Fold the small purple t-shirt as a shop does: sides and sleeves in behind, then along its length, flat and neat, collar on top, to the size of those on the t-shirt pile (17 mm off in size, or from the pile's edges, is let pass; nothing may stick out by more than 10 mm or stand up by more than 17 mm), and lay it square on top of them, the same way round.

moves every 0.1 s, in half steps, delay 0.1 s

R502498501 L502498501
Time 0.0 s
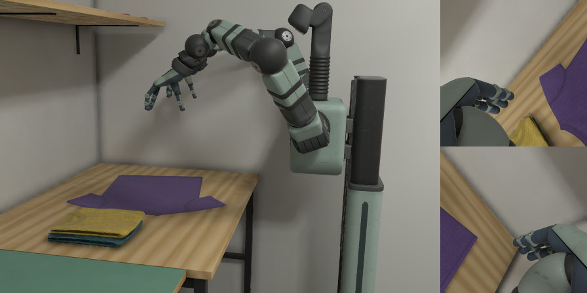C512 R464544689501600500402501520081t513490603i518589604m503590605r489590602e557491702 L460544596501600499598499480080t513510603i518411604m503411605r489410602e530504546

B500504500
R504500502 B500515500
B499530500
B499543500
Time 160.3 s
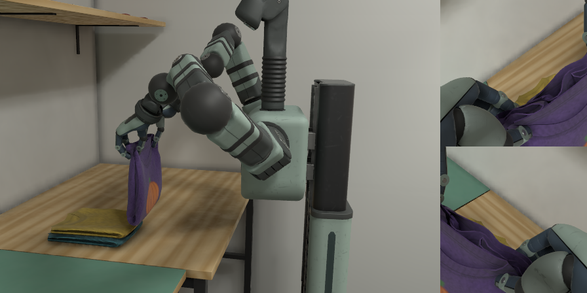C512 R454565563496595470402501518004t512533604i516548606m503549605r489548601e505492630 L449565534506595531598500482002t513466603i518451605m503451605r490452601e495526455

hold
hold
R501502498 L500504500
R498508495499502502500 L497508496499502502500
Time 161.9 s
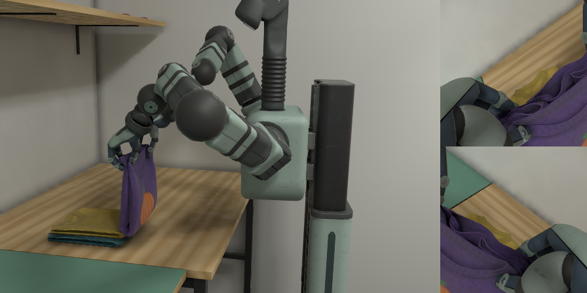C512 R450572561499595469402506520004t512533604i516548606m503549605r489548601e499494626 L444572532511595530598495480002t513466603i518451605m503451605r490452601e493529455

R491506505498500495500 L491506505498500495500
R488504505498500495500 L487504505498500495500
R484504506498500495500 L482504505499500493500
R479504507497500492500 L479504506499500493500
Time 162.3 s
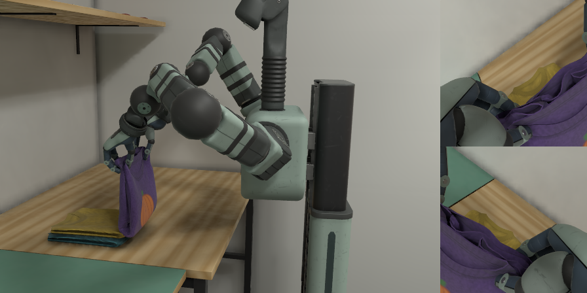C512 R447574562503595468403510520004t512533604i516548606m503549605r489548601e496496627 L441574533516595528597490480002t513466603i518451605m503451605r490452601e490529457

R476502508497500492500 L477504506497500492500
R477502506497500492500 L476502508497500492500
R477504506499500493500 L479502507497500492500
R477504506500500491500 L479502506499500493500
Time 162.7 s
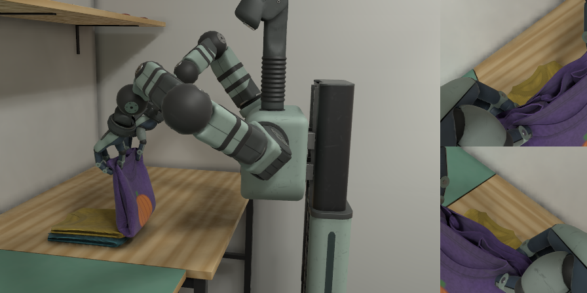C512 R442575563509594466403517520004t512533604i516548605m503549605r489548601e493499629 L436575534522594527597483480002t513466603i518451605m503451605r490452601e486527461

R479504506498500490500 L478504505499500493500
R479504506497500492500 L479504506497500492500
R479504507497500492500 L479504507497500492500
R479504507497500492500 L479504507497500492500
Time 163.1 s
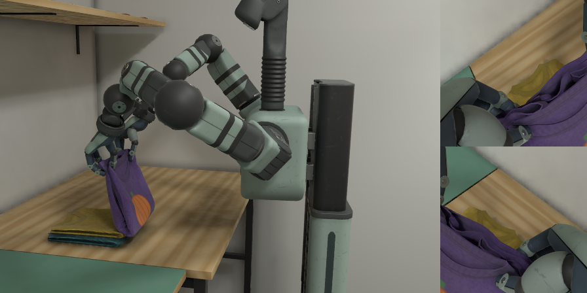C512 R437576564516592465405523520004t512532604i516548605m503549605r489548601e490501629 L431576535528593526595477480002t513466603i518451605m503451605r490452601e482525465

R478504505497500492500 L479504507498500490500
R479506506498500490500 L479504506498500490500
L488502503
R498500504
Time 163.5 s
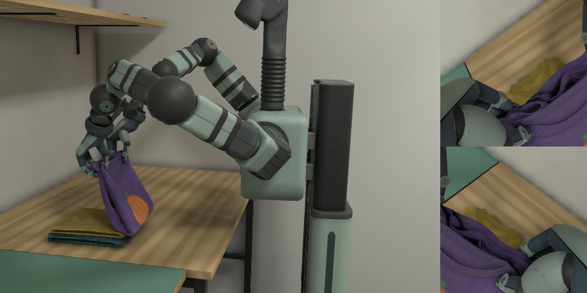C512 R433577564521591464406530519004t512532604i516548605m503549605r489548601e487503629 L427577535534591525594471481002t513466603i518451605m503451605r490452601e478524470

hold
hold
hold
hold
